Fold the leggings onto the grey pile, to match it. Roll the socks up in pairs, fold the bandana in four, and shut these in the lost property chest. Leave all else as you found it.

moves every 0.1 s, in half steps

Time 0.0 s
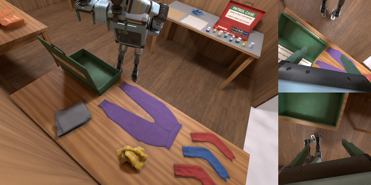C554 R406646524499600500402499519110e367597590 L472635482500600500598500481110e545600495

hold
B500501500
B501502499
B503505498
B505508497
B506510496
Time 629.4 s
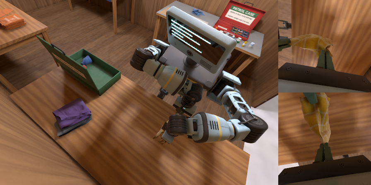C554 R573674338493599490417500556004e513612385 L556674312510598516444519419002e627621304

R527480498500502500500 L527478498496502502500
R527480498 L525478496
R525480496 L525480496499500501500
R517488497 L515488498
hold
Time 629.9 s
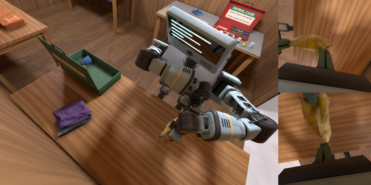C554 R580669337493599490418500557004e519610384 L562669311509599513443516419002e634619303

L500500500
hold
hold
hold
hold
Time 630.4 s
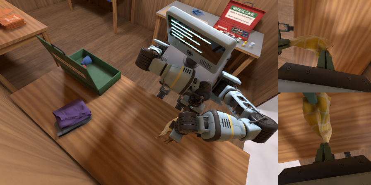C554 R580669337493599490418500557004e519610384 L562669311509599514443516419002e634619303

B500498500
B498495500
R499500501 B496491500
B495487500
B493483500
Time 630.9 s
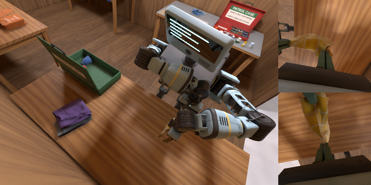C554 R578669340493599490418500557004e517610387 L560669314509599514443516419002e632619306

B492479500
B490475501
B489471501
B488469500
B487467500
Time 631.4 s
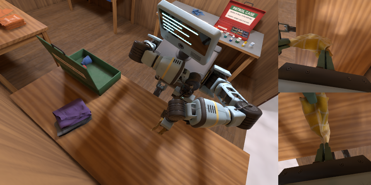C554 R570669353493599490418500557004e508610399 L552669326509599514444516419002e624619319

B486465501
B485463501
B485462500
B485461500
B485461501
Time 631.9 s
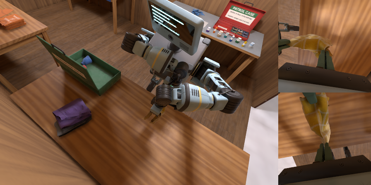C554 R558669370493599490418500557004e497610417 L540669344509599514444516419002e612619337

B485462501
B485463500
B486464500
B487466501
B488468501
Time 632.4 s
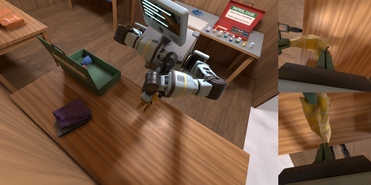C554 R546669388493599490418500557004e485610434 L529669362509599513444516419002e601619354

B489471500
B490474500
B491478500
B492482500
B494486500
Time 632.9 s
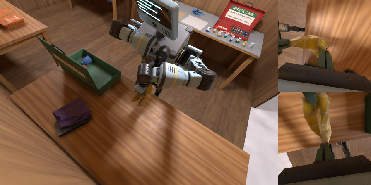C554 R538669400493599490418500557004e477610446 L521669373509599513444516419002e593619366

B496489501
B498493500
hold
B500498500
R501500499501500501500 B500495501
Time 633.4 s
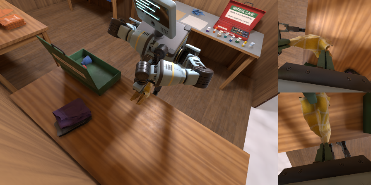C554 R536669403493599490418500557004e475610449 L519669376509599514444516419002e591619369

B499491500
B499487500
B499483500
R500500500 B499480500
Re503494503 B499478500
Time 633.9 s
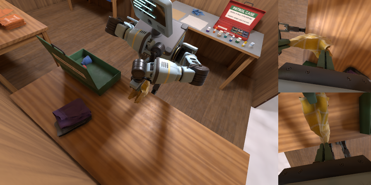C554 R531669407492599490418499557004e470610453 L513669380509599514444516419002e585619374

B499475500
B499472500
B498470500
B498468501
B498466501
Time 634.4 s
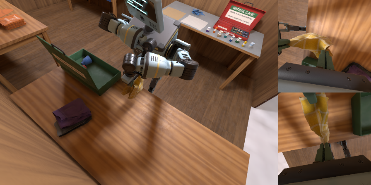C554 R519669416493599490417499556004e458609462 L501669390509599514444516419002e573619383

B498464500
B498462500
B498461500
B498461501
B498461500
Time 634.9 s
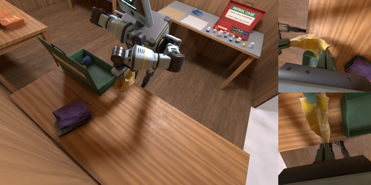C554 R503669429493599490417500556004e442609475 L485669402509599514444516419002e557619395

B499461500
B499461500
B498461501
B498462501
B498463500
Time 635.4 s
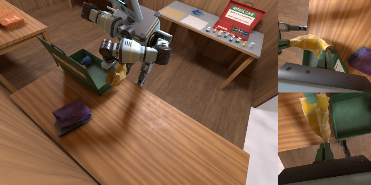C554 R486669441493599490417500556004e425609487 L469669415509599514444516418002e541619408

B498465500
B498466500
B498468500
L500500500 B499471500
B499474501
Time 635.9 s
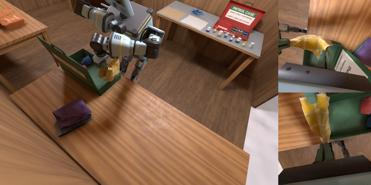C554 R472669452493599490417500556004e411609498 L455669426509599514444516418002e527619419

B499476501
B499479500
B499482500
B499485500
B499488500
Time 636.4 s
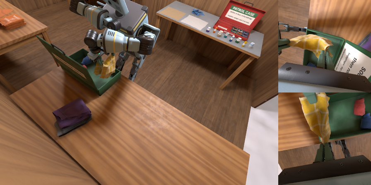C554 R463669459493599490417500556004e403609504 L446669432509599514445516418002e518619425

B500492500
B500496500
hold
hold
hold
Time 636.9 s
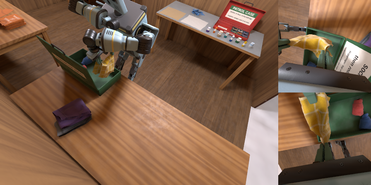C554 R462669460493599490417499556004e401609506 L445669433509599514444516418002e517619427

hold
hold
hold
hold
hold
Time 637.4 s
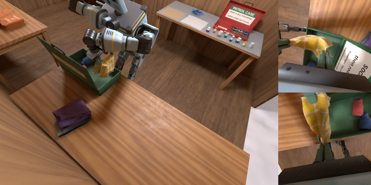C554 R462669460493599490417499556004e401609506 L445669433509599514444516418002e517619427

hold
hold
hold
hold
hold
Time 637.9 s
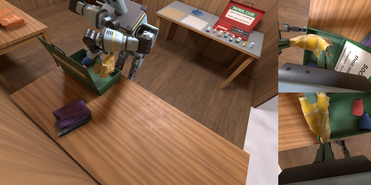C554 R462669460493599490417499556004e401609506 L445669433509599514444516418002e517619427

hold
hold
hold
hold
hold
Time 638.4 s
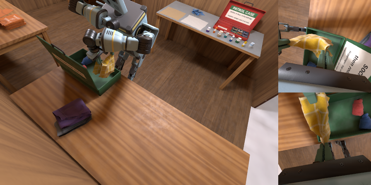C554 R462669460493599490417499556004e401609506 L445669433509599514444516418002e517619427

hold
hold
hold
hold
R500518500499500499500 L500518500499500499500
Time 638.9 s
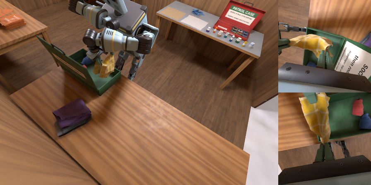C554 R462669460493599490417500556004e401609506 L445669433509599513445516418002e517619427

R501534499498502496500 L499536499497502497500
R501542499497502494500 L499544499498502496500
R501538499 L499538499497502497500
R501536501498502496500 L499536501496502496500
R501532501497502494500 L499534501496500496500
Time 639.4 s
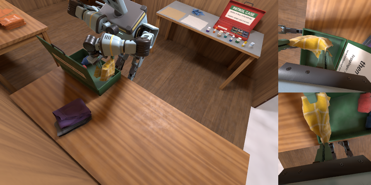C554 R462680460496599488418504557004e399614504 L444680433513599510444516419002e515622426

R500530500496500493500 L499532501494500495500
R499528499494500492500 L500528500496500493500
R500526500494500492500e483508503 L500526500494500492500
R500526500494500492500 L500524500494500492500
R499522501494500492500 L499522501494502492500
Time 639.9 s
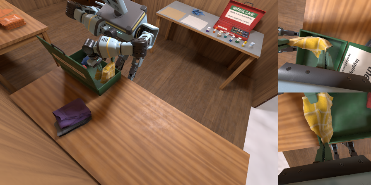C554 R462687459503598483419513557004e394617504 L444687433519598506445516418002e510624426

R497522503494500492500 L497522500494500492500
R496520504493500490500 L496520502493500490500
R496518504494500492500 L497518503493500490500
R493514504496500493500 L493516504496500493500
R492514506496500493500 L492514506497500494500
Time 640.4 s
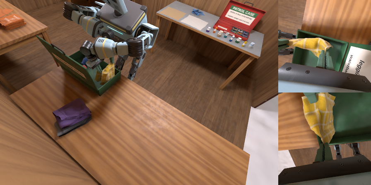C554 R461692460511597477420522556004e389620505 L443692434527596501446516417002e504626427

R488514510496500493500 L489514509494500495500
R485512510496500493500 L483512512494500495500
R482510513497500494500 L482510513497500494500
R482510513497500494500 L482510513497500494500
R482510513497500494500e476502516 L482510513496500496500
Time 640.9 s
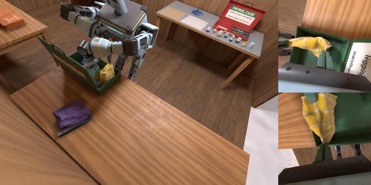C554 R456695463516595474422529555004e381623509 L439695437532595497447515417002e497627430

R482510513497500494500 L482510513496500496500
R482510513 L482510513
R483510512 L482512513
R483512512 L482512511
R483512512 L483512512
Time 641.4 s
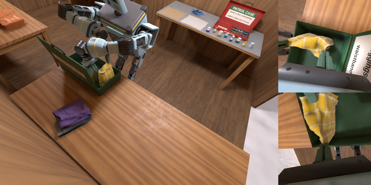C554 R452698467518595473422531554004e376624512 L434698440534594496447515416002e490629432

R483512512 L483510512497500500500
R483510512 L483510512
R482510513 L483512512
R483510512 L483512512500502500500
R483512512 L483512512
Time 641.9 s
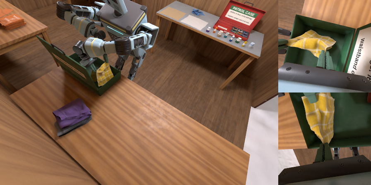C554 R447701470518595473422531555004e371625515 L429701444534594494447514416002e485631435

R485510510 L483510512499500501500
R490506507
hold
L500500500
L500500500
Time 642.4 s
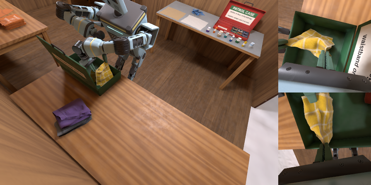C554 R446702471518595473422530555004e369626517 L428702445533594494447513416002e483632436

hold
hold
hold
L511496494
R501498499497502500500 L521492489500500497500
R503496497 L524492486
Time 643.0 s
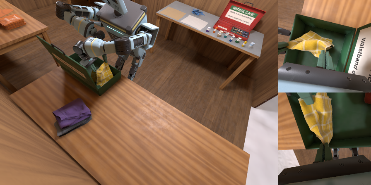C554 R446702471518594472422531555004e369626517 L430701443534594494447514416002e485631435

Re506488500 L521494489500500494500
L520496491
R500500500499500501500 L517498491500500497500
L515502492500500497500
L514504494498500496500
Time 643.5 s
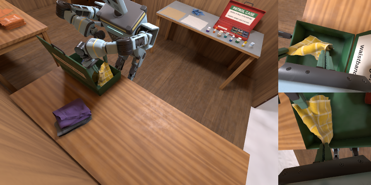C554 R446702471517594471422531555004e370624517 L435701441537593494448515416002e488630433

L513510495498500496500
R500502500 L511512497500500497500
L510514498500500497500
R500502500 L506516500500500497500
R497504500 L500518503500500497500
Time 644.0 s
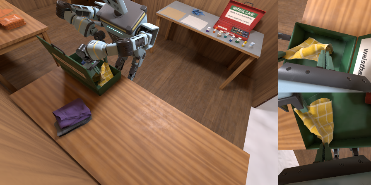C554 R446702471517594471422531555004e371625516 L437704441540591493448516416002e488632432

R496504502 L493518504
R494504503 L488520507
R495506506 L485522510
R493508507 L482520513
R490508507 L481518515
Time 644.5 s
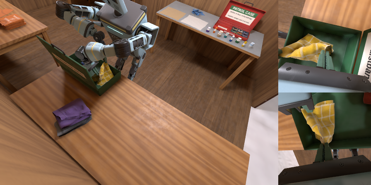C554 R444704472517594471422531555004e369626517 L434710443540591493448517416002e484635434

R489508506 L482514513499500501500
R488508507 L481510512
R489510509501500501500 L481508512500500503500
R489510509 L481508512
R488512510501500501500 L479508511500502503500
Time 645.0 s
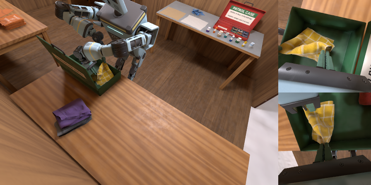C554 R441706474516594471422530555004e367627519 L429712446539592493448516416002e480638437

R485512510503500500500 L476506514499502504500
R483514512503500500500 L476504514
R482514513501500501500 L476504514500500503500
R482516513501500501500 L475504512500500503500
R483514512501500501500 L475502512
